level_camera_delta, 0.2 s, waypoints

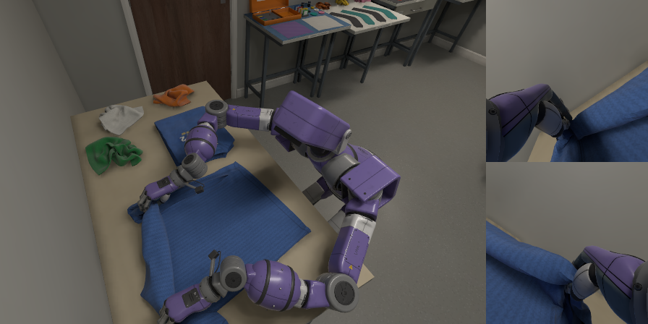R -307 834 547, -41 88 -23, -78 -47 -42, 0, tips 10 47 120, 18 60 126, 4 64 127, -12 52 120. L -182 840 209, -41 88 -22, 78 47 42, 0, tips 11 -49 121, 19 -58 125, 3 -57 126, -12 -51 122. Base. Camera 1697, 1 73 69, 100 -2 0

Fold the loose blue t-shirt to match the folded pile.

R515516504503500494499t509526485i502475489m500484492r500499500 L510515511503500494500t509474484i501522490m502512494r500499500 B500500500
